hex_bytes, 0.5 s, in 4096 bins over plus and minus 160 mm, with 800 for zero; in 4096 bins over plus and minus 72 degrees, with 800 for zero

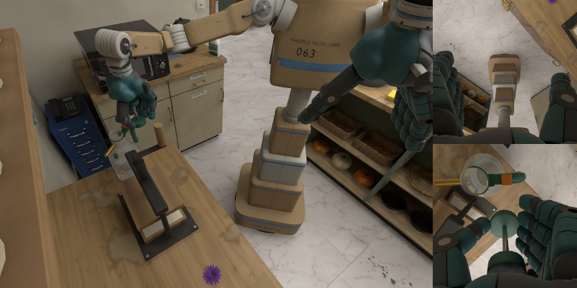R -287 524 650, -2 100 3, 26 -2 97, 45, tips 0 -38 180, 43 33 184, 14 33 184, -14 33 184, -43 33 184. L 284 287 353, 1 100 1, -98 1 19, 156, tips 0 97 180, 43 -93 183, 14 -93 183, -14 -93 183, -43 -93 183. Camera 797, 1 71 70, 100 -1 0

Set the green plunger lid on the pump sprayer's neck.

9D86A27A08207D95D6CDE800800800800800800800800800800800800800800800805802800800800800000800800800800800800800800800800800800800800800
